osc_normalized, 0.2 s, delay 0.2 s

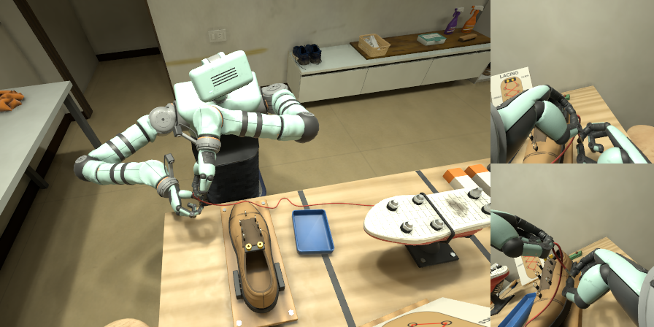R 628 -112 113, 32 93 -21, 95 -31 6, 0, tips 15 33 90, 16 44 91, 5 37 56. L 627 -124 176, 36 -50 -79, -93 -25 -27, 0, tips 15 -34 90, 16 -45 91, 5 -37 54. Base. Camera 1032 -52 705, -67 10 -74, 21 98 -6

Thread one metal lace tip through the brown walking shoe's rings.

[-0.002, -0.013, 0.001, 0.000, 0.000, 0.000, 1.00, -0.003, -0.011, 0.003, 0.000, 0.012, 0.007, 0.000, 0.000, 0.000, 0.000, 0.000, 0.000, 0.000, 0.000, 0.000, 1.00, 0.000, 0.000, 0.000, 0.000, 0.000, 0.000, 0.000, 0.000, 0.000, 0.000, 0.000, 0.000]
